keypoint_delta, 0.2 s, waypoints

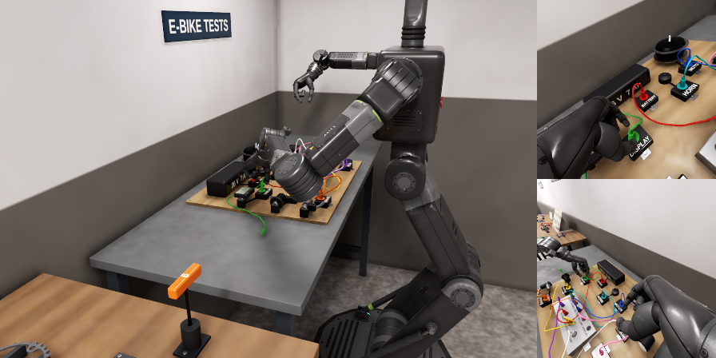R 148 307 1768, 8 82 -57, -99 0 -15, 12, tips 15 28 124, 15 66 125, 6 43 74, -10 40 66, -21 39 59. L -36 524 1383, 17 95 24, 79 1 -62, 14, tips 15 -27 124, 15 -67 126, 6 -43 74, -10 -40 66, -21 -39 59. Base. Camera 1421, -1 35 94, 100 2 0

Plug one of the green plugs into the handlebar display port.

R500500500500500501500500501t500500500i500500500m500500500r500500499l501500500 L505498500496502503482502499t501500500i500499499m500500500r500500500l501500500 B499499500
